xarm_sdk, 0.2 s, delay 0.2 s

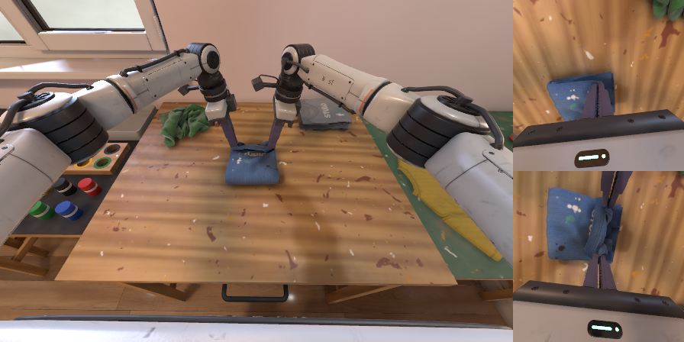R 615 -44 884, 0 16 -99, 100 0 0, 5. L 617 87 886, 1 -17 -99, 100 1 1, 3. Base. Camera 146 1 1306, 63 1 -77, 1 -100 0
right.set_servo_cartesian([615.4, -44.2, 884.3, 179.8, -9.4, 90.1])
right.set_gripper_position(30)
left.set_servo_cartesian([617.4, 86.5, 885.7, 179.6, 9.9, 90.3])
left.set_gripper_position(23)
base.move(0.0, 0.0, 0.0)

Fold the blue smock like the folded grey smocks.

right.set_servo_cartesian([586.1, -44.2, 915.1, 179.9, -9.5, 90.2])
right.set_gripper_position(42)
left.set_servo_cartesian([587.0, 86.1, 916.1, 180.1, 9.9, 90.4])
left.set_gripper_position(4)
base.move(0.1, -0.1, 0.0)
